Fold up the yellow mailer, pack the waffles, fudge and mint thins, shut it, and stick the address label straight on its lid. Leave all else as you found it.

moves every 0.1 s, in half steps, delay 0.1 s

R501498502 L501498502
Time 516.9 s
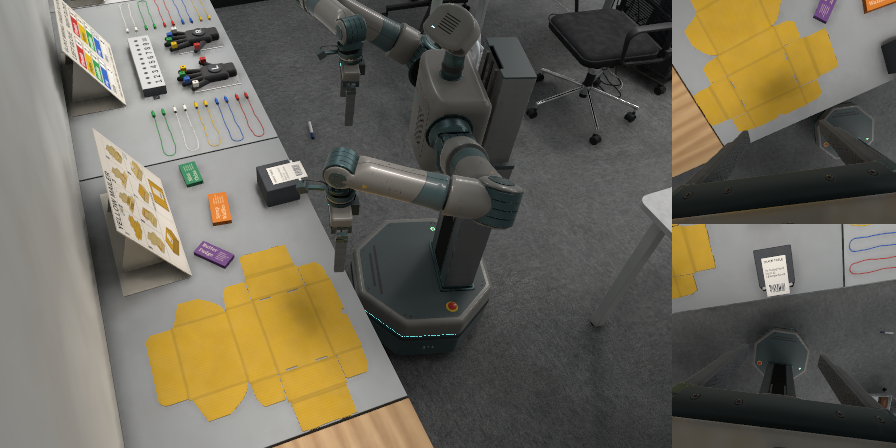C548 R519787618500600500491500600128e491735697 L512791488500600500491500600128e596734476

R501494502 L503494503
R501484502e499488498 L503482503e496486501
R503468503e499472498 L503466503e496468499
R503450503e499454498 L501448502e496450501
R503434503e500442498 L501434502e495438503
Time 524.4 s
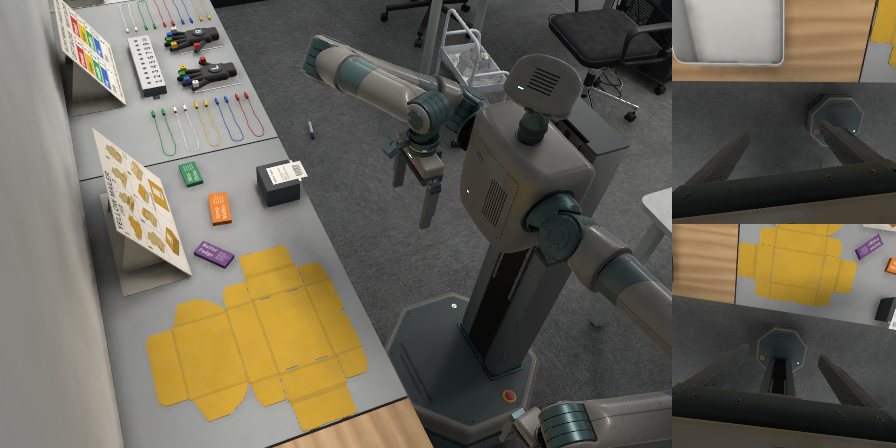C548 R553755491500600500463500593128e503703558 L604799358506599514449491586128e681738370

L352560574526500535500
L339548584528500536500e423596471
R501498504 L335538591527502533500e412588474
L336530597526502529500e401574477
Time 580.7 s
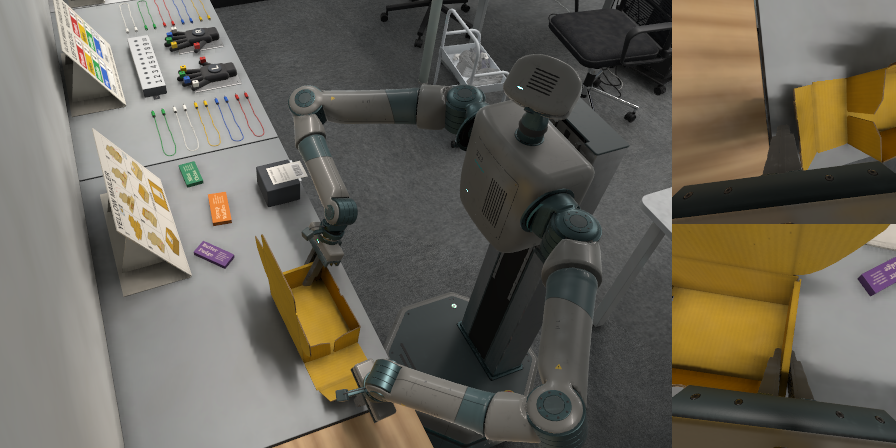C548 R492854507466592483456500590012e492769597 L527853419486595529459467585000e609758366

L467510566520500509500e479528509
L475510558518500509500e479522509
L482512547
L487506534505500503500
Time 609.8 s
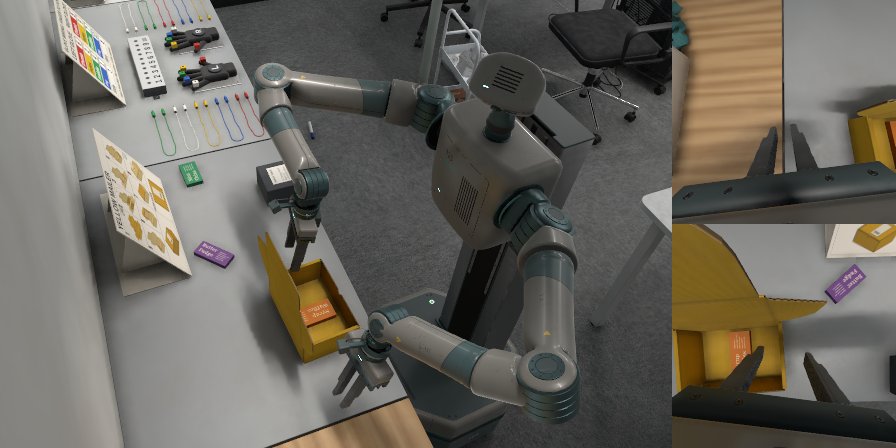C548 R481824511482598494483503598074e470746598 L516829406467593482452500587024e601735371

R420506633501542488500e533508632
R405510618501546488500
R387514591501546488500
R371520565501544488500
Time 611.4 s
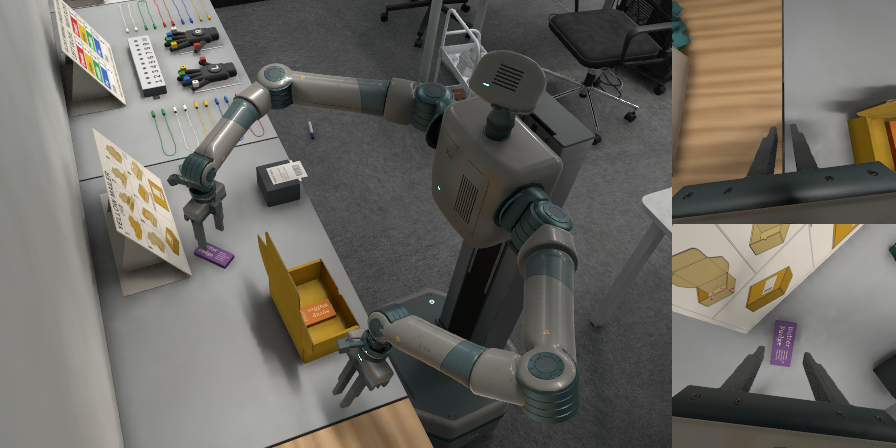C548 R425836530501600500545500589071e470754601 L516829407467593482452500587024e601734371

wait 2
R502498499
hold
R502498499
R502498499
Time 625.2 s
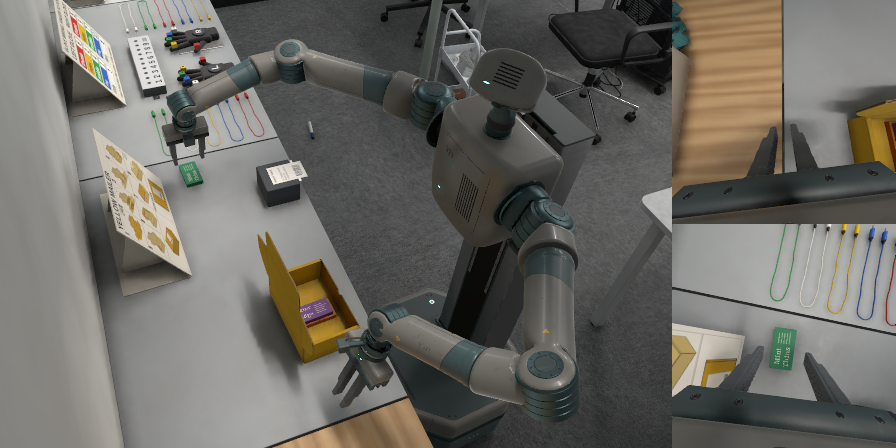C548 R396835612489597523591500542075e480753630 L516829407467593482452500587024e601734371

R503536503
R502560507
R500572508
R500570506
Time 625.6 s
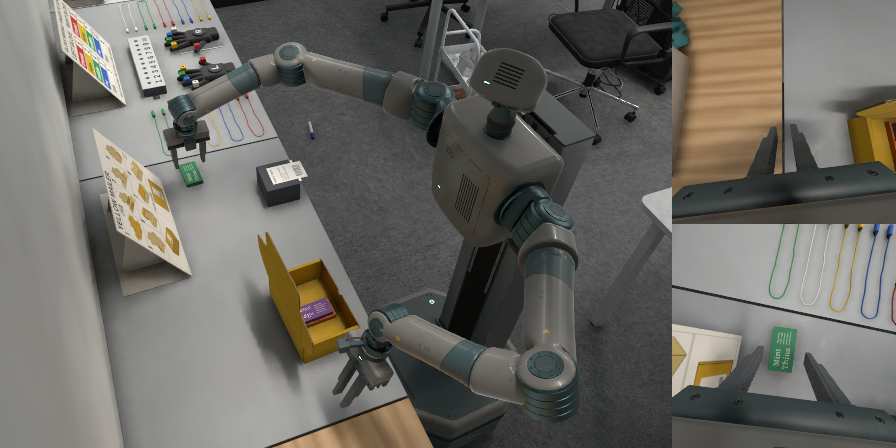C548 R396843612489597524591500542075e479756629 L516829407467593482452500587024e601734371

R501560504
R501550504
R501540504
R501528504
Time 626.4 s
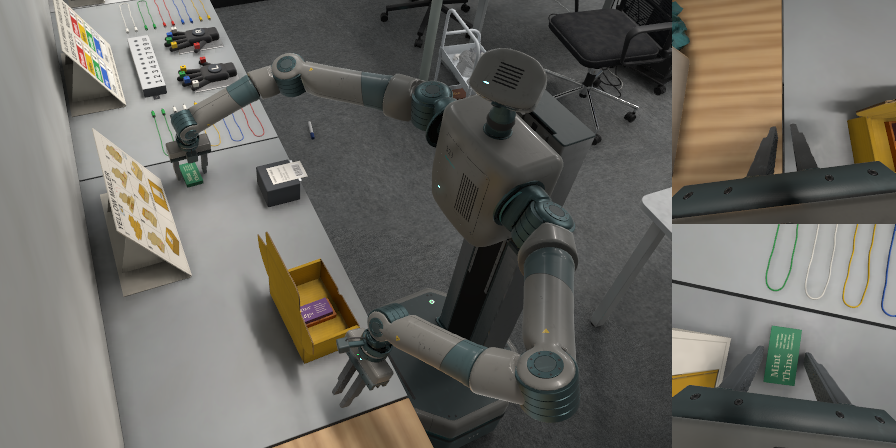C548 R395854613489597523591500542072e479762626 L516829407467593482452500587024e601734371

R502498500500500500497
hold
R504496501500500502497
hold
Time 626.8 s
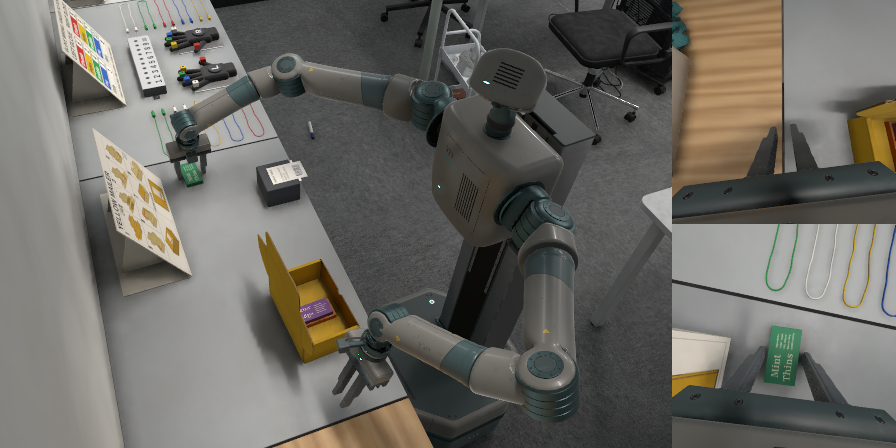C548 R395854613489597523591500542066e479762626 L516829407467593482451500587024e601734371

R504496499500500500497
R502496499500500500500
R502498500500500500497
hold
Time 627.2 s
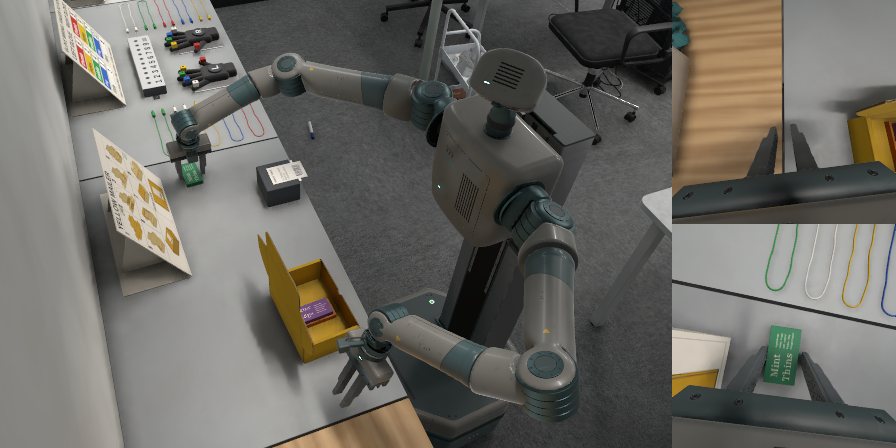C548 R395854613489597523591500542060e479762627 L516829407467593482451500587024e601734371

R502498500500500500497
hold
R502496499500500500497
hold
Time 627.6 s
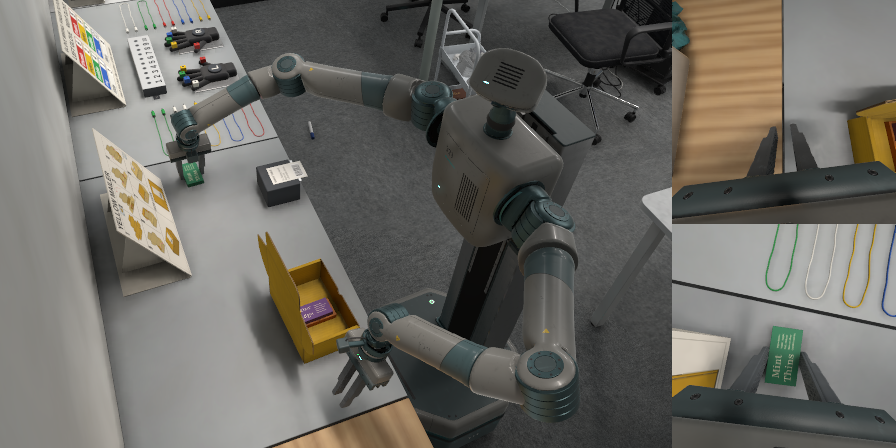C548 R395854614489597523591500542055e479762626 L516829407467593482452500587024e601734371

R502496499500500500497
hold
hold
R504496501500500500497
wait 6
R504472499
R505446497
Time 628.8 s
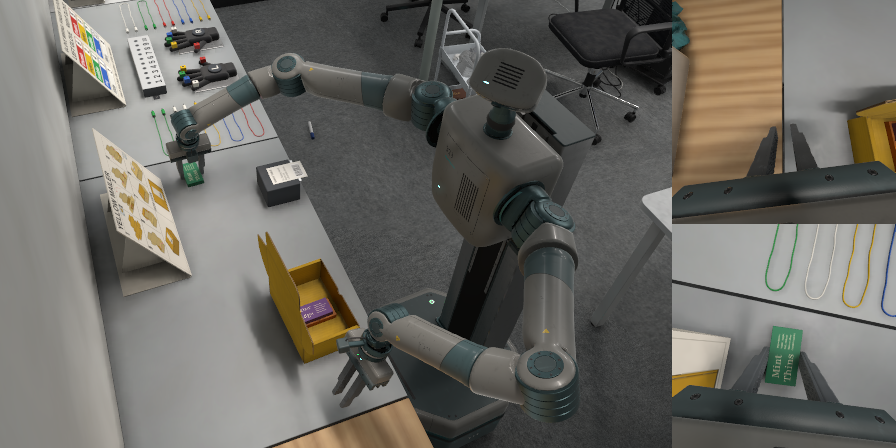C548 R395854614489597523591500542054e479762627 L516829407467593482452500587024e601734371

R515418483500492502500
R530404462500484500500
R554418433500470500500e519450540
R575438407500460500500
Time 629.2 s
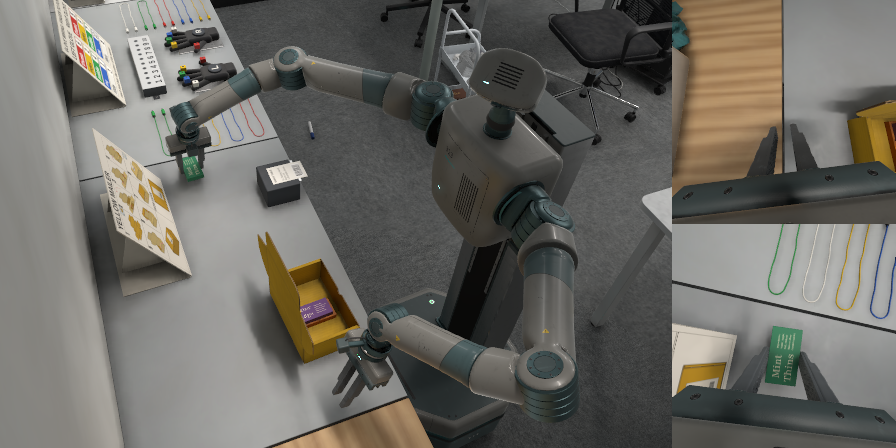C548 R397843611488597523589500546054e481755632 L516829407467593482452500587024e601734371

R593460393500452500500
R604472388500450500500
R608476389500450498500
R614476390500450498500
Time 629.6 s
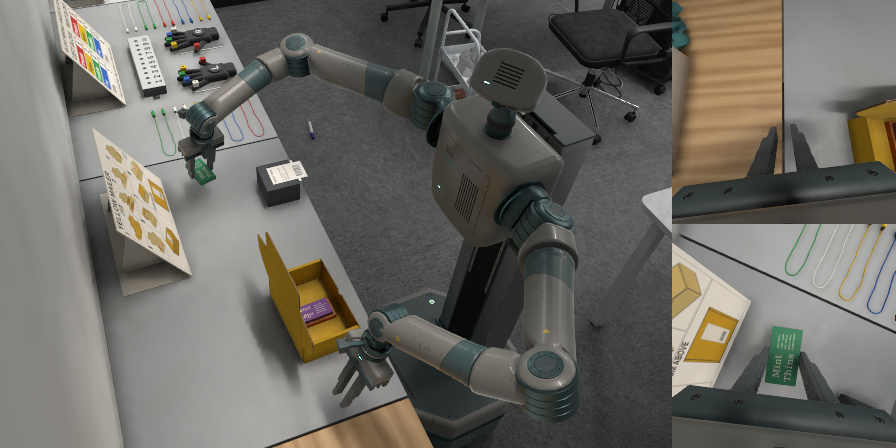C548 R411836595482596519575501566054e485751639 L516829407467593482451500587024e601734371

R615476395500450498500
R619476396500452498500e504486507 Le496502501
R620478398498452500500e501486502
R622478398499454498500
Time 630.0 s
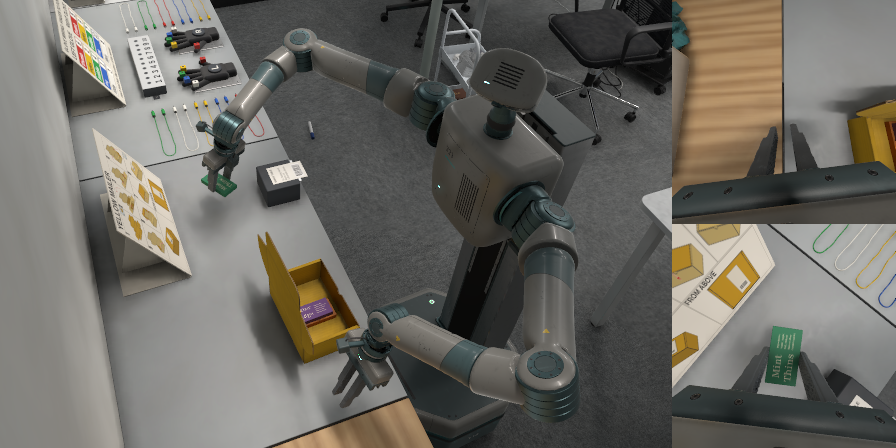C548 R428833579478596515555500583054e486749641 L516829407467593482452500587024e601734371

R622480400499454498500
R622480400500456498500
R620480400500456498500
R620480398500458498500e469488449
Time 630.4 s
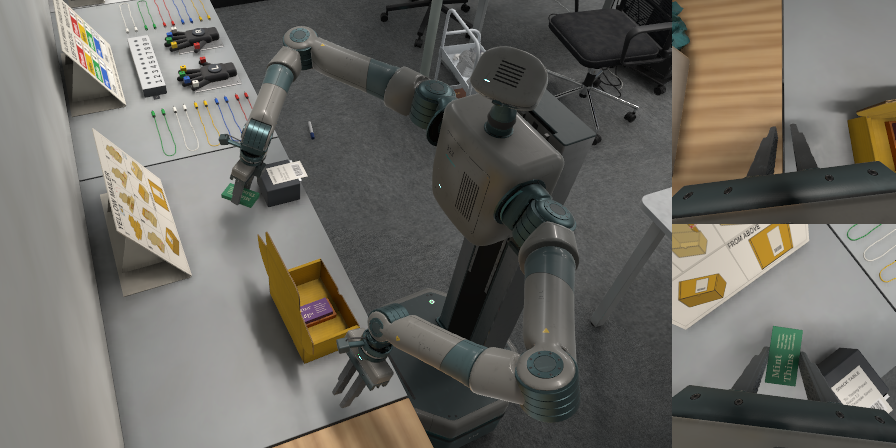C548 R446830564475596509534500594054e485748638 L516829407467593482452500587024e600734371

R618480398500458498500e465486442
R617480395500460498500e459484426
R613480392500460500500e455484415
R610480389498460500500e455484400
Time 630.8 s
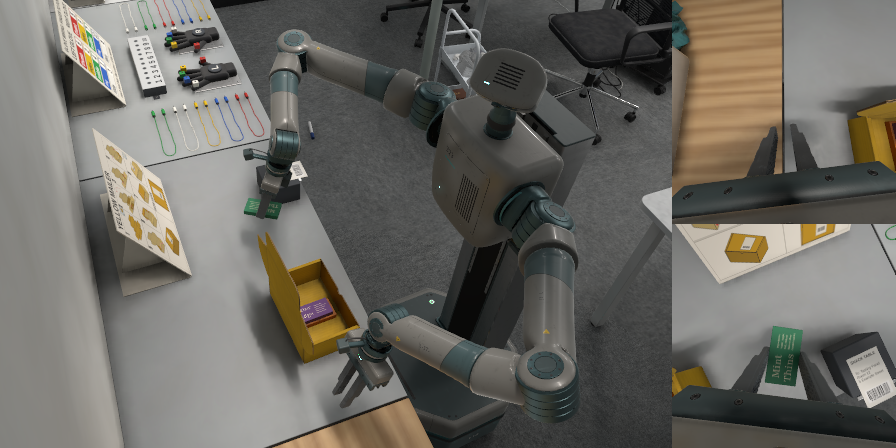C548 R464827549474596504512500599054e479746628 L516829407467593482451500587024e601734371

R605482386499462498500
R599482382500462498500
R594484377500464498500
R589486374500464500500
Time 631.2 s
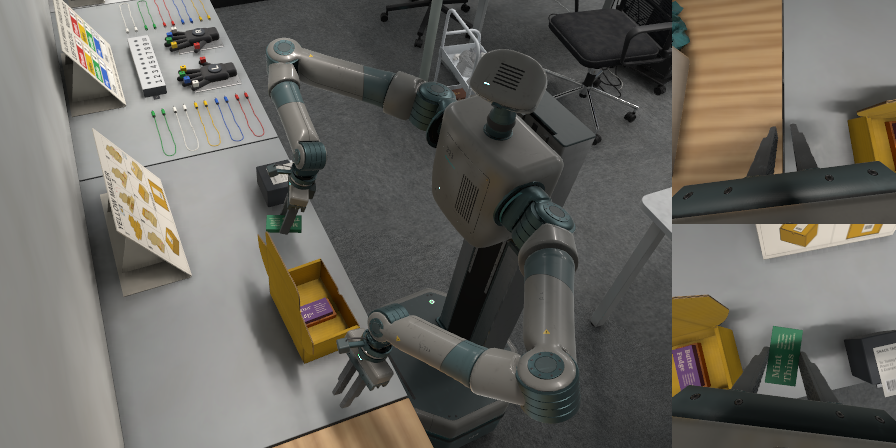C548 R480824531474596498492500600054e472743609 L516829406467593482451500587024e601734371

R580488367498466500500e470490346
R571490363498468500500e479490344
R558492358498470500500e490488343
R548498355500470500500
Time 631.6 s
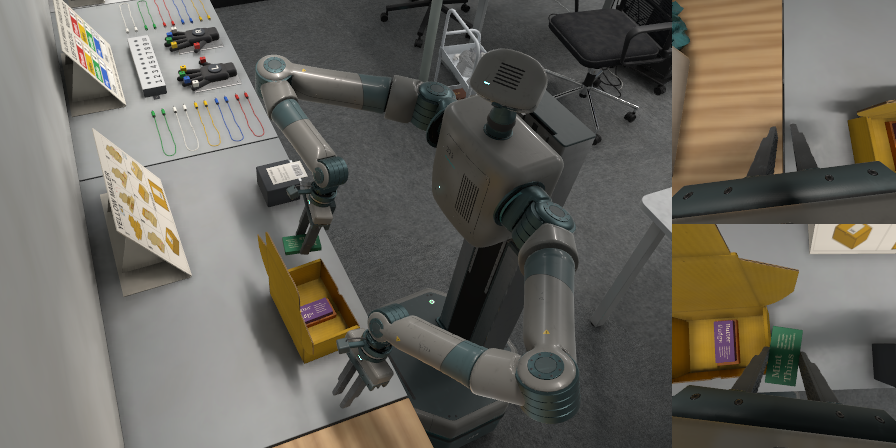C548 R492823511474596494474500597054e469742585 L516829406467593482452500587024e601734371

R535504352500472500500
R524512353498476500500
R511526373498482500500
R502534400498488500500
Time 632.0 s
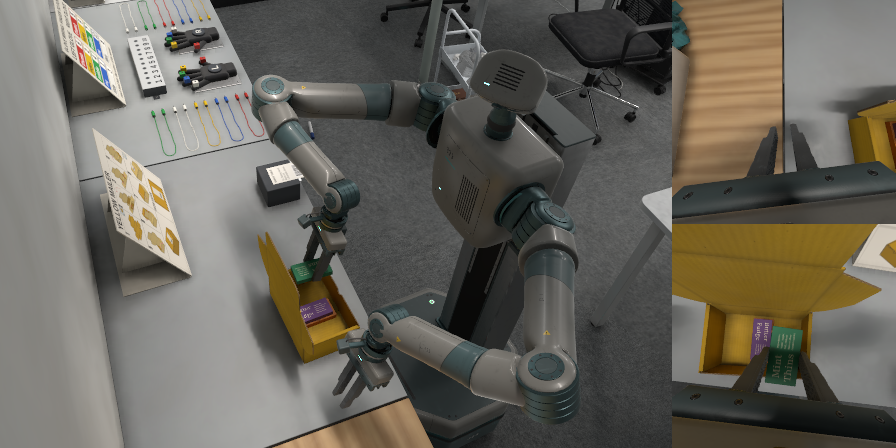C548 R498824489476597491461499592054e470743563 L516829406467593482451500587024e601734371

R499530438
hold
hold
R500502500
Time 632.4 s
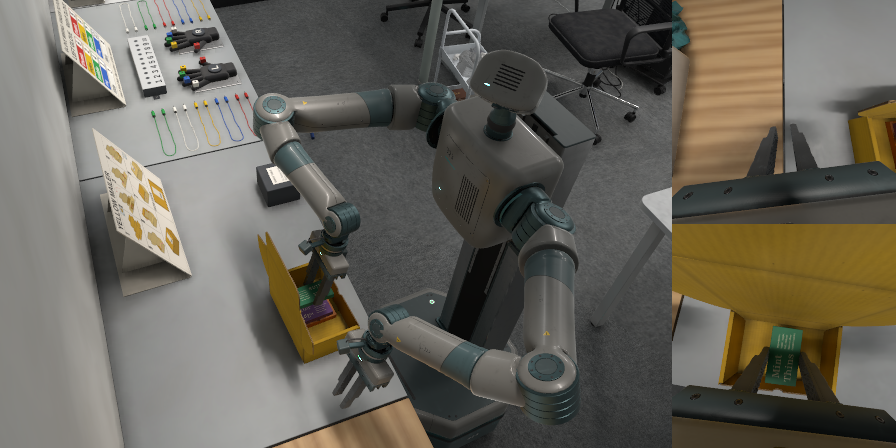C548 R498828478477597489457499590054e471746557 L516829406467593482451500587024e601734371

hold
hold
hold
hold
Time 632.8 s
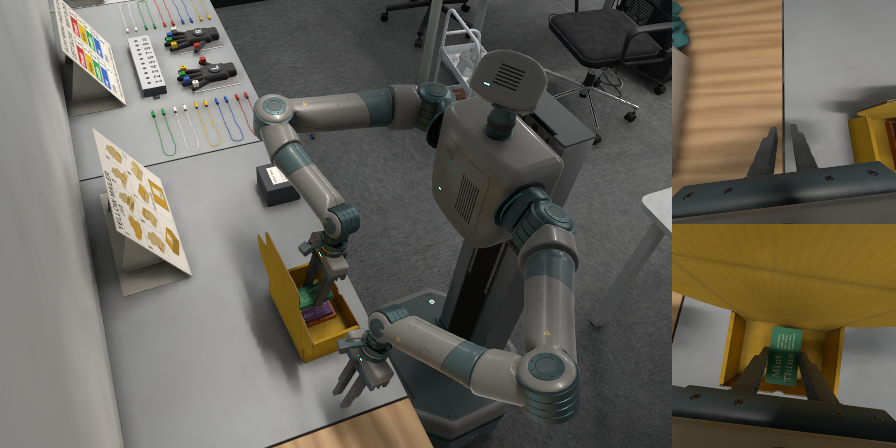C548 R498829478476597489457500590054e471746557 L516829406467593482452500587024e601734371

R499498504
R499498506
hold
hold
hold
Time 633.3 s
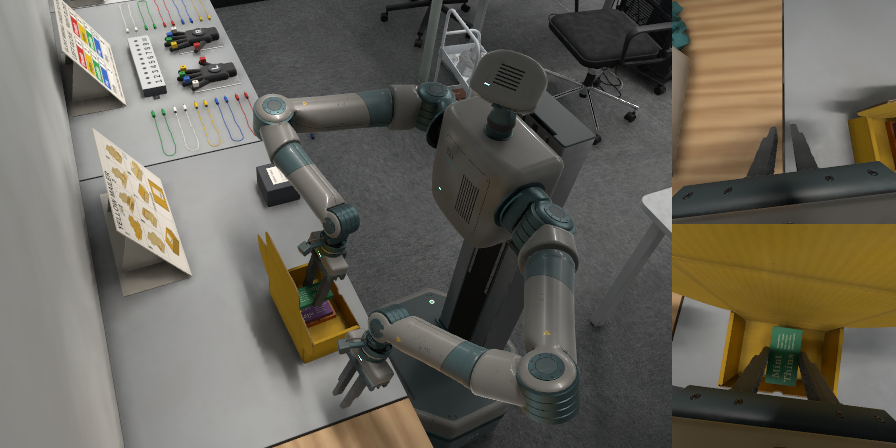C548 R497829478476597489457500590054e471746557 L516829406467593482452500587024e601734371

hold
R501518502
R501538502
R501558502
R500566502
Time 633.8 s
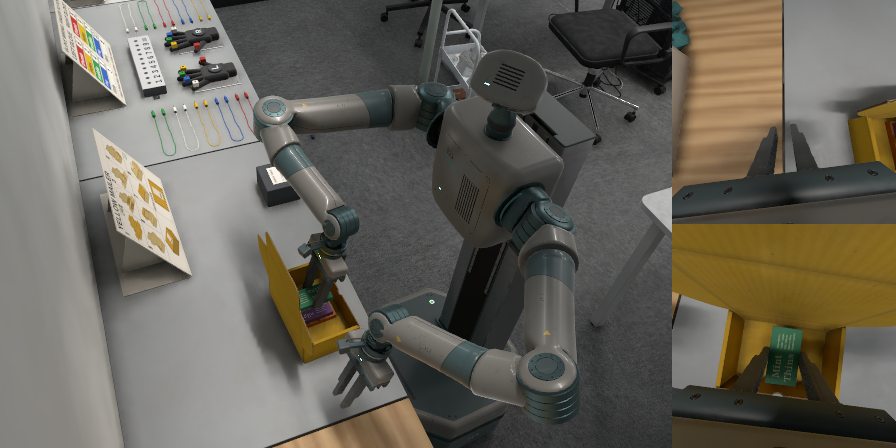C548 R498833478476597489457500590054e471750557 L516829406467593482451500587024e601734371

R500562502
R501554502
R501544502
R501538502500498500517
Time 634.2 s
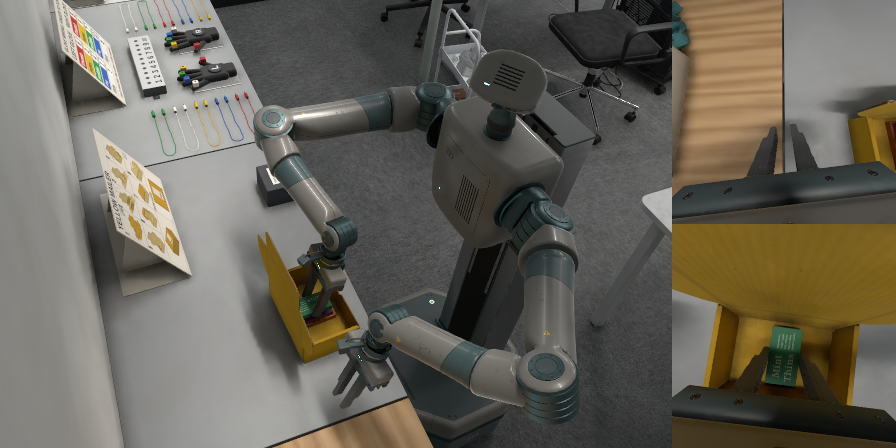C548 R497842478476597489457500590054e471756556 L516829406467593482452500587024e601734371

R501526502
hold
hold
hold
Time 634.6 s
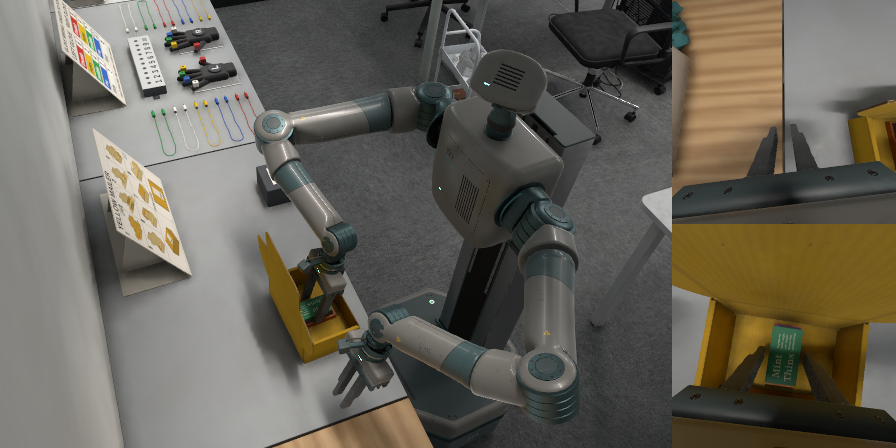C548 R497846478477597489457500590071e471758556 L516829406467593482452500587024e601734371

hold
R501478502
R501454502
R500420502
R503400505500502500497
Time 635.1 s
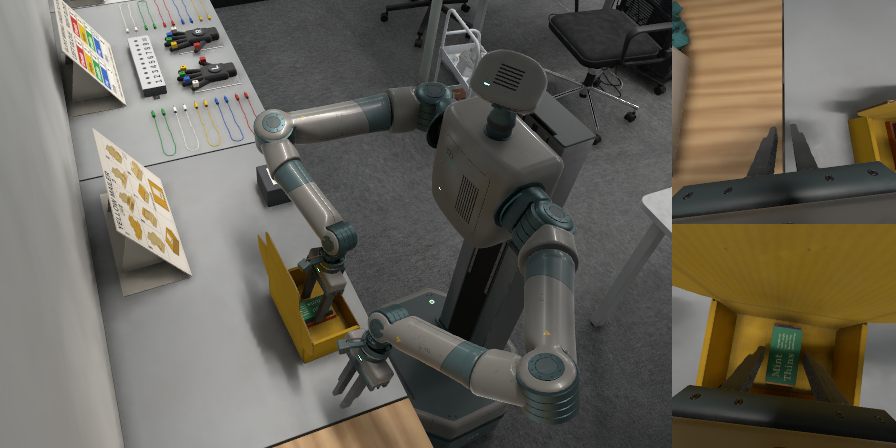C548 R497842478477597489457500590071e471755556 L516829406467593482452500587024e601734371

R517394515499508498500e500428510
R534404527496516491495 Le496498501
R552428538495526486500
R563450545494534482495
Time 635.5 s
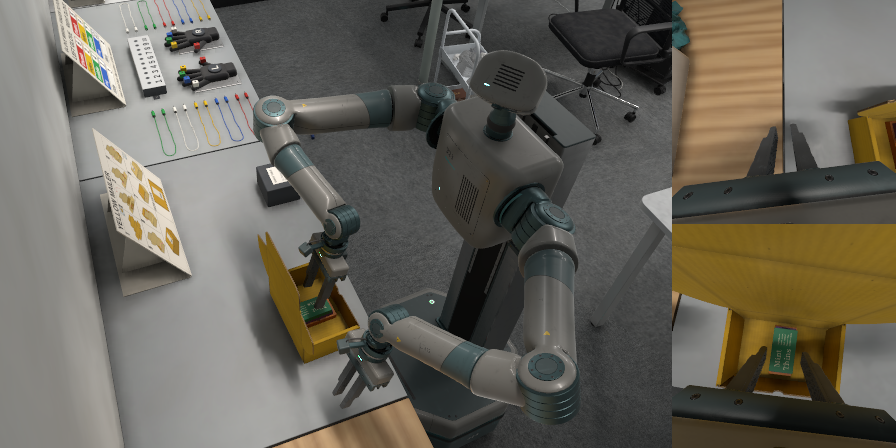C548 R500827480478597489461502592063e471745559 L516829406467593482452500587024e601734371

R565468545493538480500
R560476540493538480495
R551478533493538480500
R541480527494534482500
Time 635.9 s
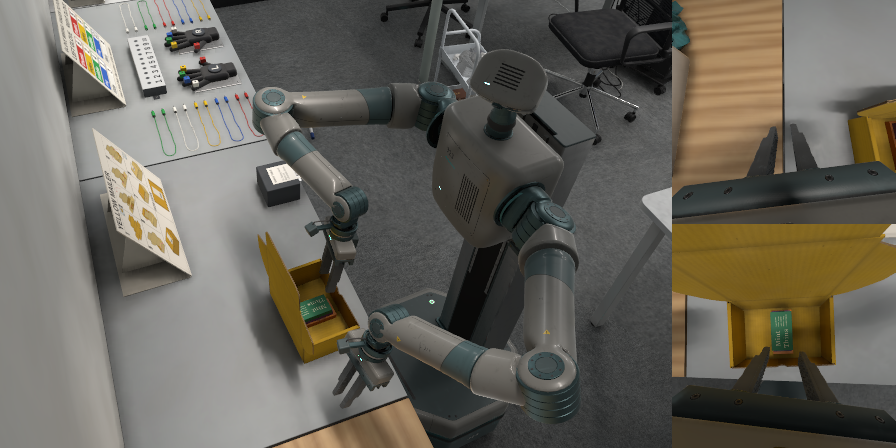C548 R509822486486598489480508598053e470745563 L516829406467593482452500587024e601734371

R528486519495524486500
R516492512498514491500
hold
hold
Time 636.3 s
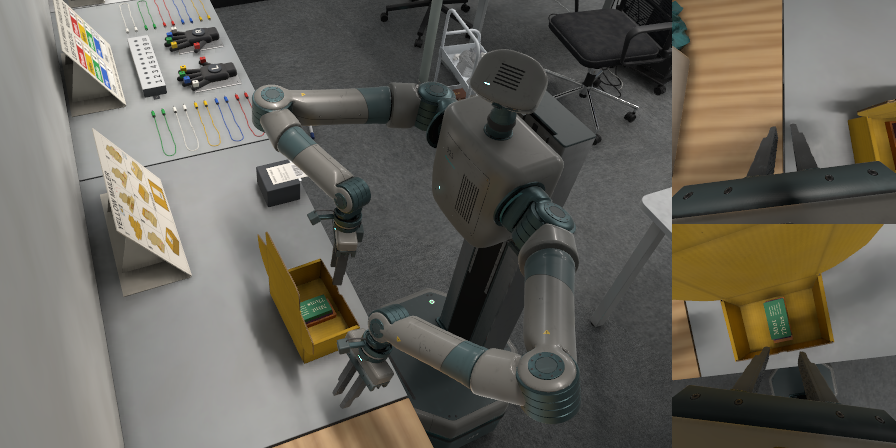C548 R513820489491599488493511599053e470745565 L516829406467593482452500587024e601734371

hold
R501498502 B499499500
B492496500
B479489500
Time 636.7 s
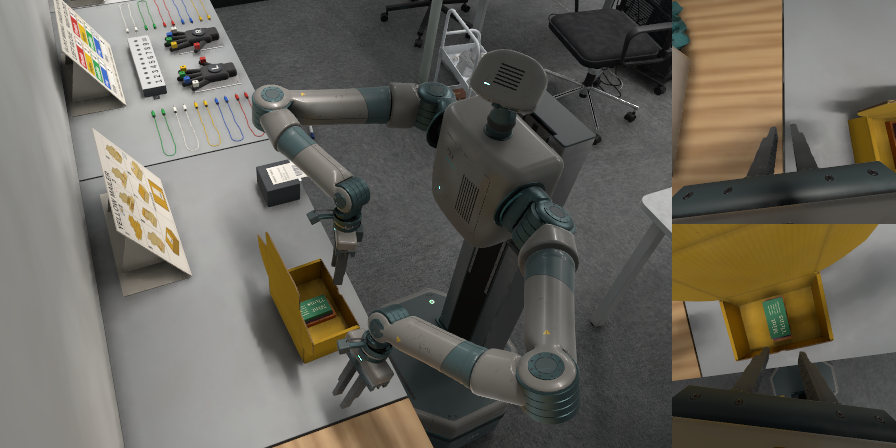C548 R514820489492599488494511599053e470745566 L516829406467593482452500587024e601734371

B465481500
B455474500
B450472500
B452473500
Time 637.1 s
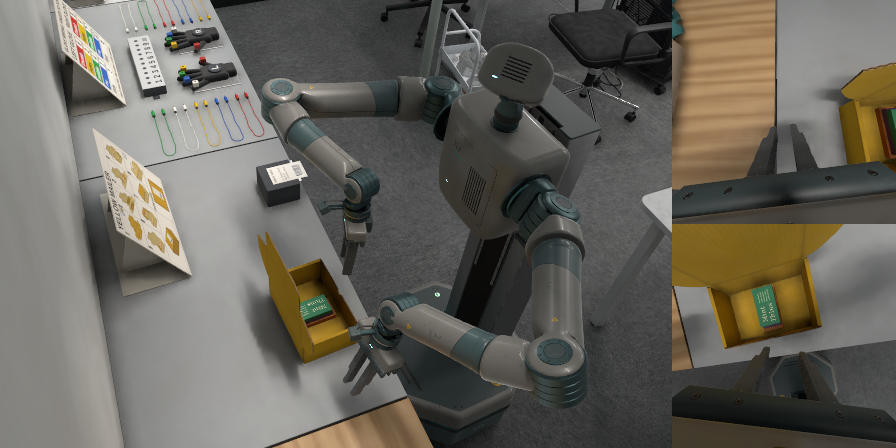C548 R524820503492599488494511599053e481745582 L526829420467593482452500587024e613734387

B460478500
B474486500
B489494500
hold
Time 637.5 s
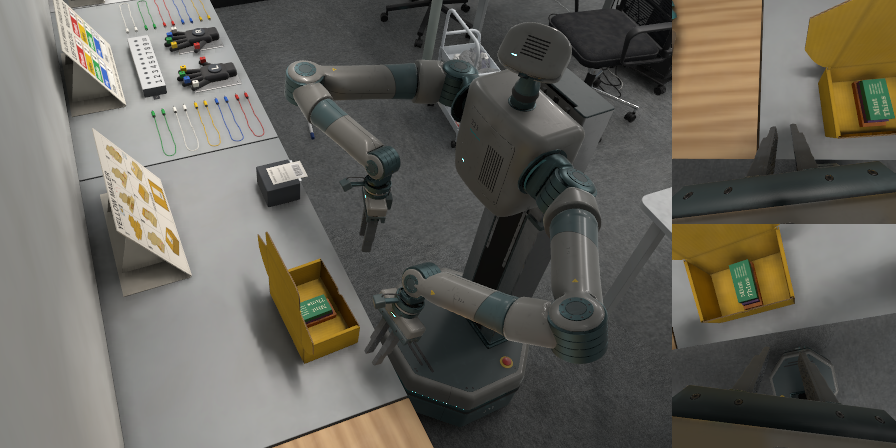C548 R534819518491599488494512599053e489745593 L536828435467592481451500587024e620734398

hold
hold
hold
hold
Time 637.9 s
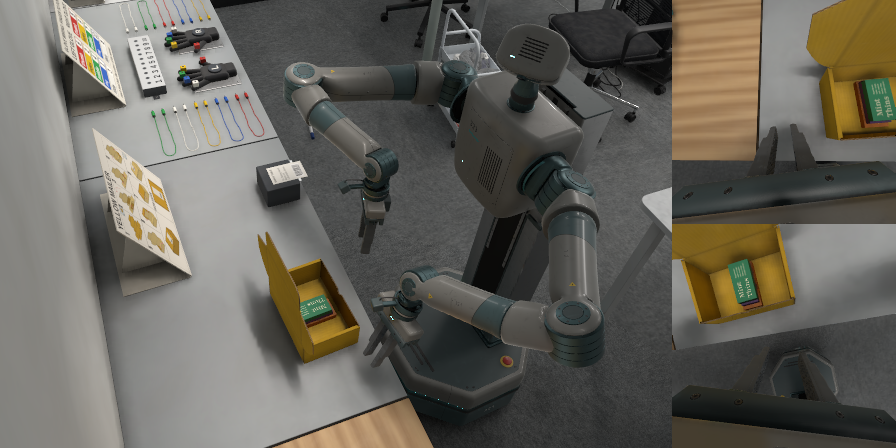C548 R532820516492599489494511599053e489745592 L535829433467593482452500587024e620734398

hold
hold
hold
hold
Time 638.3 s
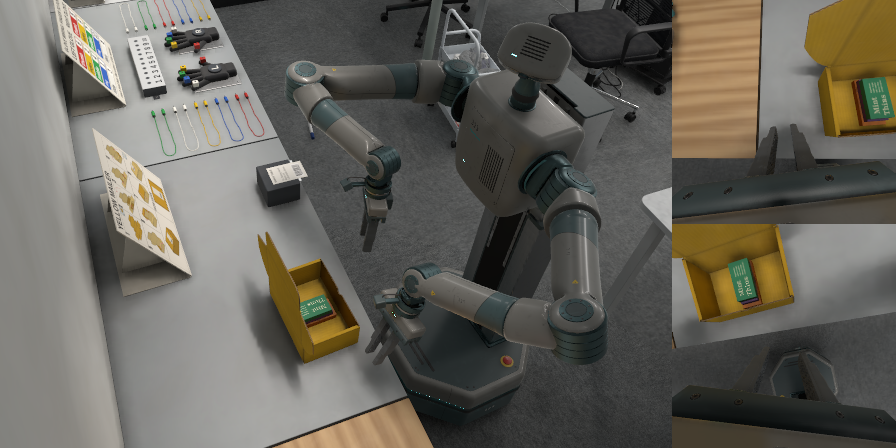C548 R533820517492599488494511599053e489745593 L536829434467593482452500587024e620734398

hold
hold
R478492497497508495497 L488474516499510498500
R453488490496518491500 L472452528497522495500
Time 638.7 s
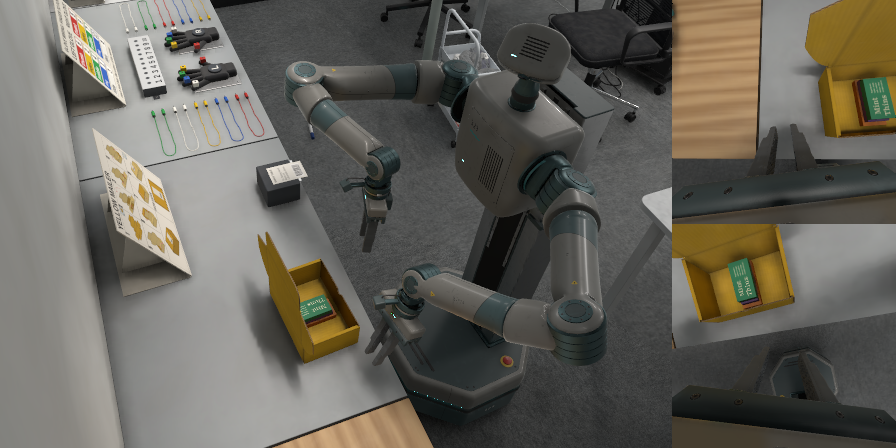C548 R533820516492599488494511599051e489745593 L536829434467593482452500587024e620734398

R430484485494528484494 L454422544498534491500
R418484484492536482489 L444402558497544489500
R416484483491542479500 L438388565497550487500e445424540
R420484482491544479494 L438382569495552486500
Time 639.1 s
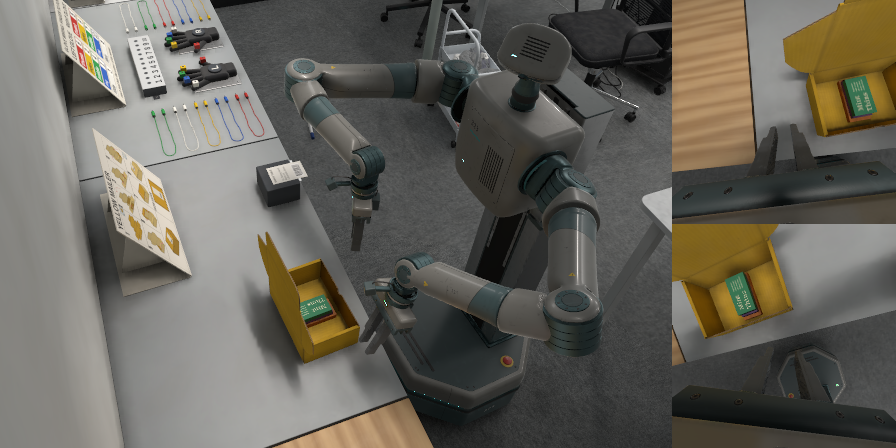C548 R523818514498599487509514599039e488747600 L529818440469594486468503595024e614725402

R424486481491544477500 L436382568495552486500
R428488484491544477494 L435386570495552486500
R432490485491544477500 L431390569497552487500
R435492488491544479495 L432396568497552487500
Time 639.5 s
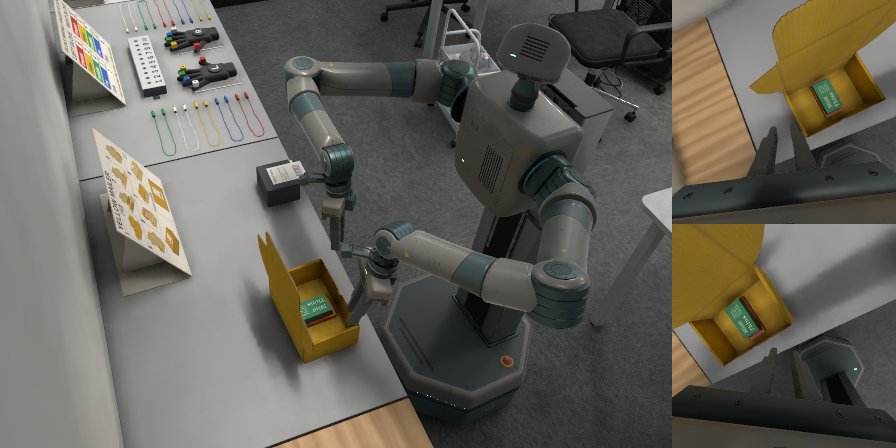C548 R511816510506598482533515593027e488750606 L519801449473596492495507600024e604715409

R437494488491544479500 L431402563497554487500e425460560
R441498487491544479494 L429408561497554487503
R447506489489546477500 L428414556497554487500
R451510490489546477495 L427422552497552487500
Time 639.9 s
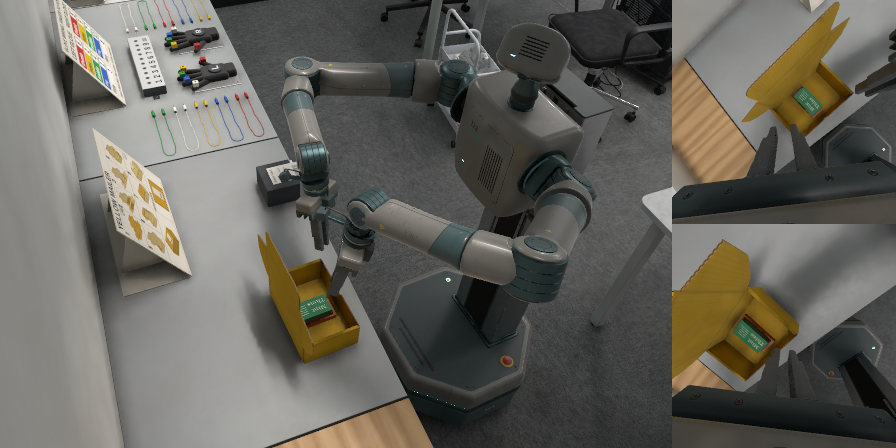C548 R501816508513596476556513582016e488753610 L507786459479598498523507597027e593709418

R457518491489544477500e502528525 L427434546497552487500
R464526495491544479497e502530523 L428442542495552488500
R470534495491544479500 L429452536495552488500
R476544496491544479494 L432460533495552488500
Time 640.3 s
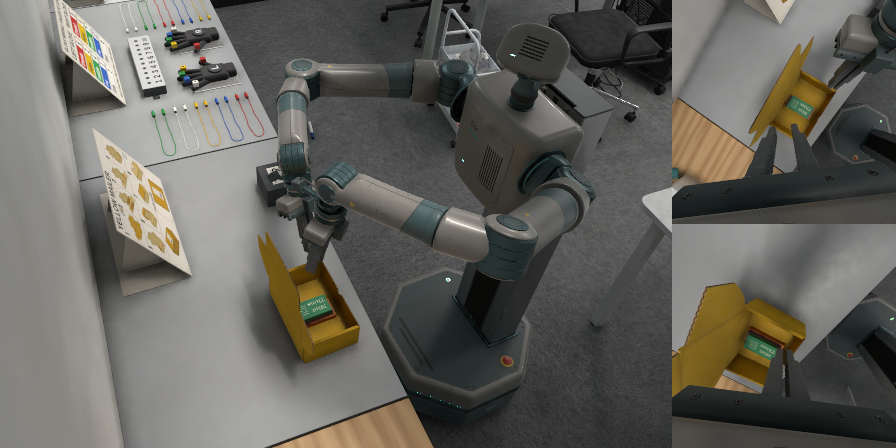C548 R495819507518593467575509566006e488758614 L496776465486599501550506587027e581708428

R484550498491542479500 L436472525497552487500
R488550499493538480500 L441480520497554487500e423520578
R494538499495528486500 L449492514497554489500e428522575
L458500512497552489500
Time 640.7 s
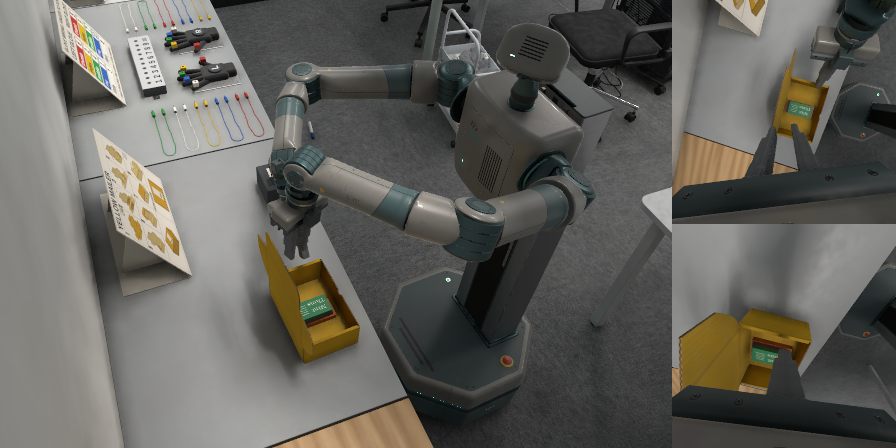C548 R492826506520589459588502548000e489765618 L485771469494600502572503569027e569710439

L469508507495550488500
L478514505496546491500
R502500500 L489512501498534493500
hold
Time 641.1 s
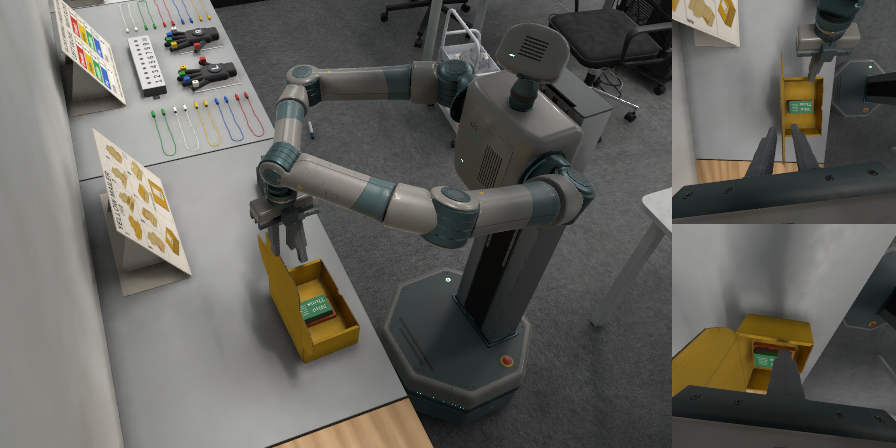C548 R491828506520588458590500543000e489766619 L480773470501600501588499548027e562714447

hold
hold
hold
hold
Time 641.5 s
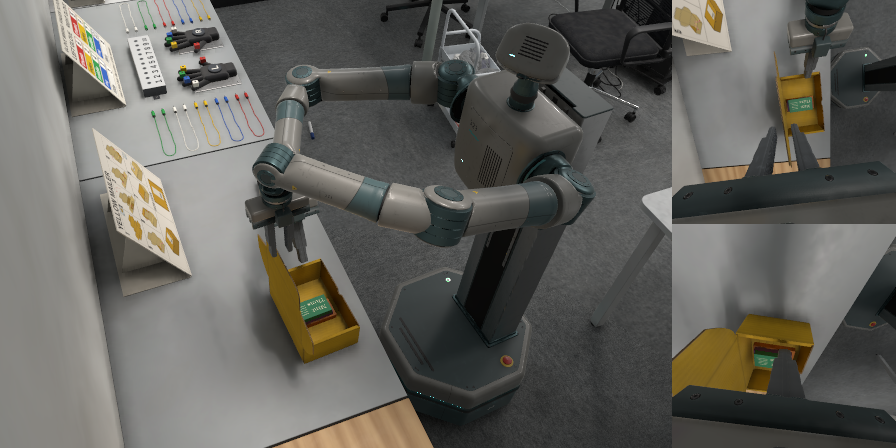C548 R491828506520588458590500543000e489766619 L479773470502600501590498543027e561714448

hold
hold
R505498497
hold
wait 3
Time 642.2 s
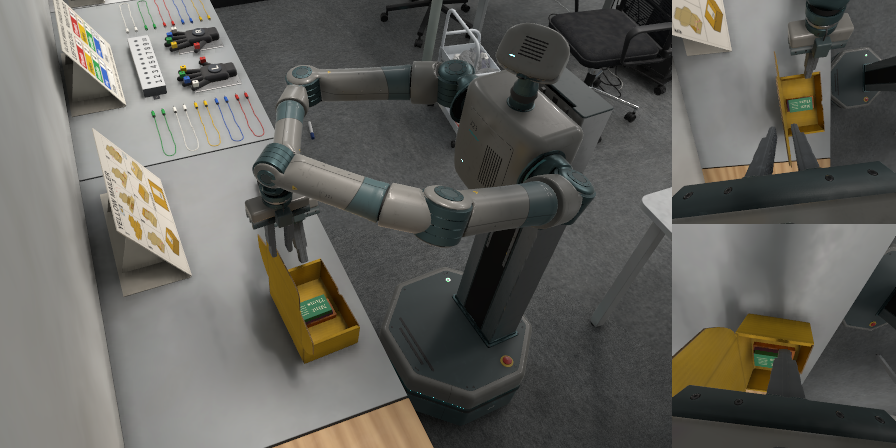C548 R491828506520588458590500543000e489766619 L479773470502600501590498543027e561714448

R502512499 L504516501
R502526499 L504536499498500501495
R504534499 L506558500
R502532499 L504570499498500501493e495532486
R502526499 L504570499e497532487
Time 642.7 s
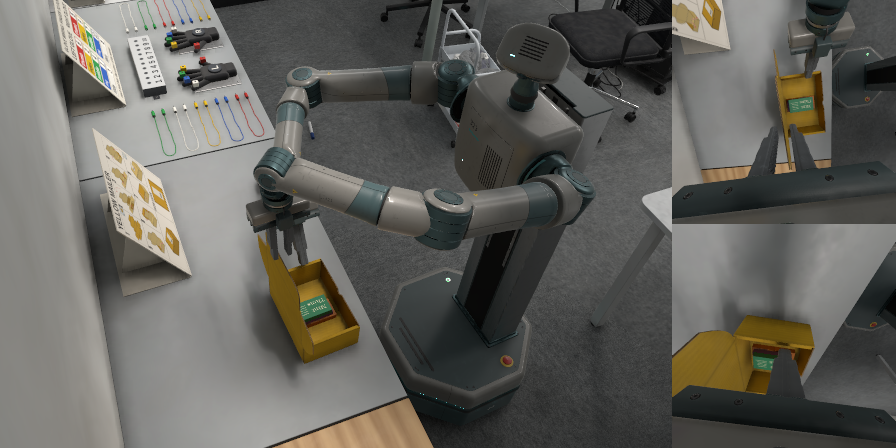C548 R492832506520588458590500543000e489768618 L480779470501600500590499543015e561717446

R502522499 L506562501
L506542501
R504510501500500500500
L502510499
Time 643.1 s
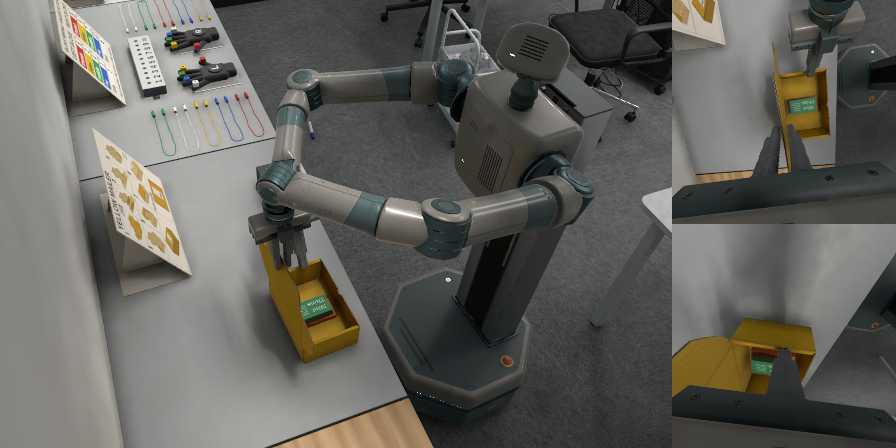C548 R491834505520588457590501543000e490769618 L480788470501600500590499543015e561720444

L500502498502500500494
L500500498
L502498499500500500497
hold
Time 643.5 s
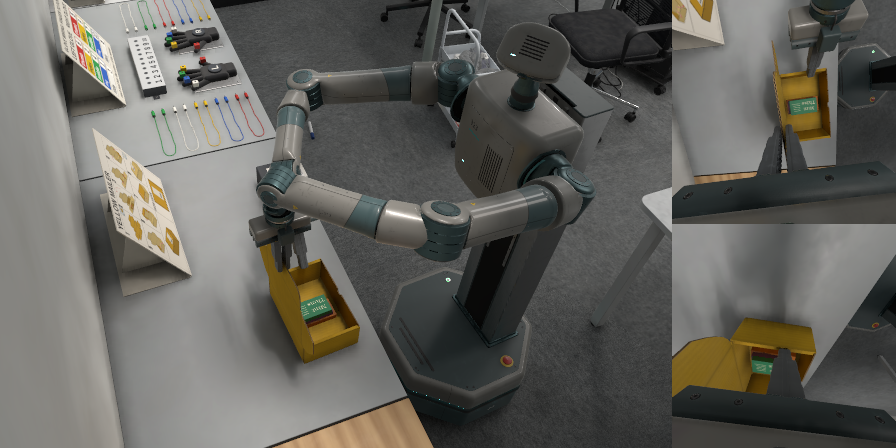C548 R491834505520588457590501543000e490769618 L480789470501600500590499543002e561721444

L502498499500500502497
L500500498495500513500
L500500498487500526500
L500502498482500539504
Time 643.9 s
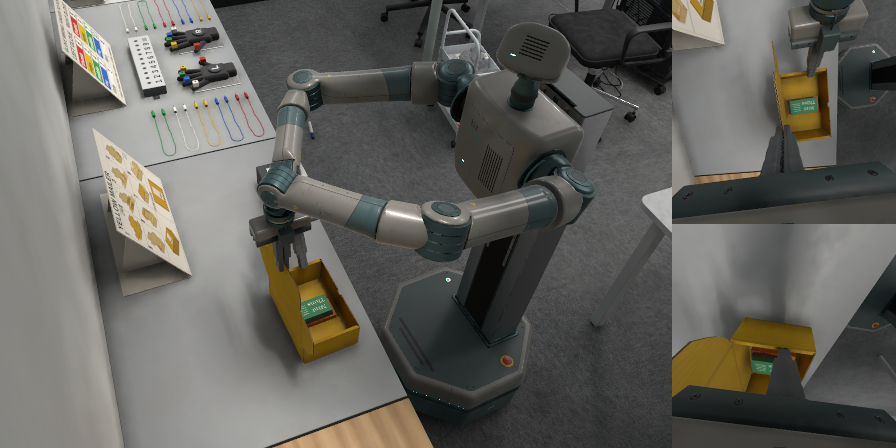C548 R491834505520588457590501543000e490769618 L480789470498600499590502543002e563720442

L500504498479500544500e546468456
L500504498478500548500
L499506498477500550500
L499508498477500552500
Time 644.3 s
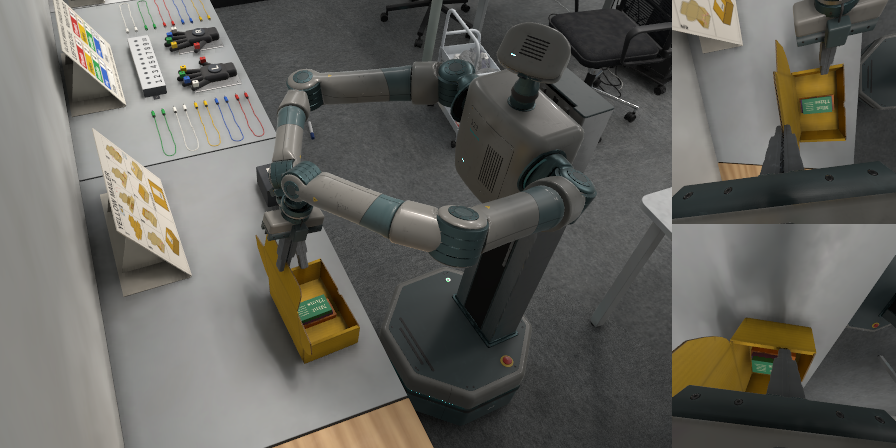C548 R491834505520588457590501543000e490769618 L480789470477597488587526542002e570715435

L499510498477500552500
L499512498477500550500
L499514498477500550500e511496490
L495516495477500550500
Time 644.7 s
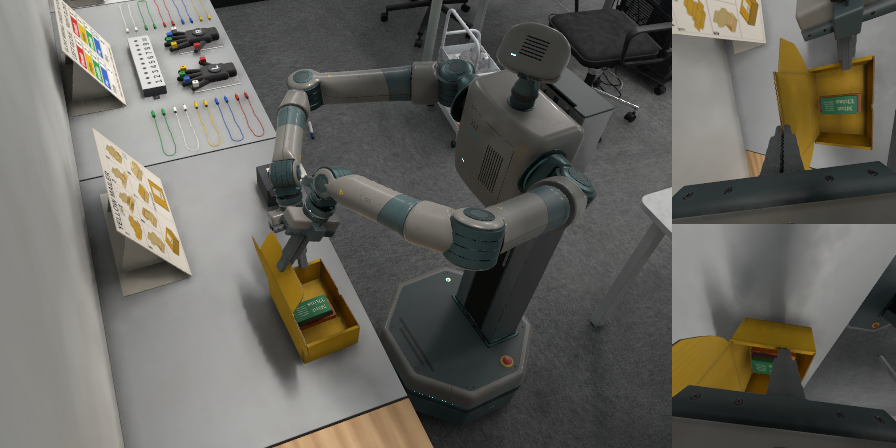C548 R491834505520588457590501543000e490769618 L480791470452585477576553537002e575712431

R504510501 L491518494477500550500
L487520493478500548500
L486522490478500548500
L482526489478500548500
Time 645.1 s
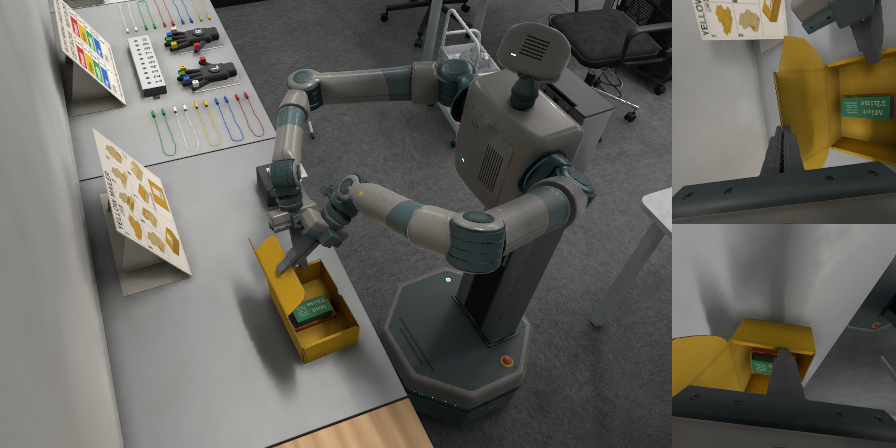C548 R491834505520588457590501543000e490769618 L478793469432565467559576528002e573716431

L482528489478500548500
L480528489478500546500e462578511
L484524490482500539500
L491514494491498518500
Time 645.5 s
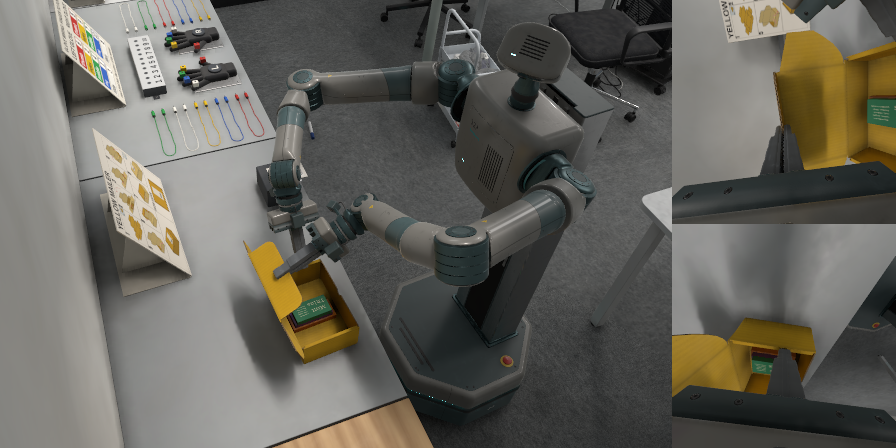C548 R491834505520588457590501543000e490769618 L475797468417541461537591517002e568728432

L500500498501498494500
L510490500510498476500
L516482504515498465500
L519480505518498461500e526438496
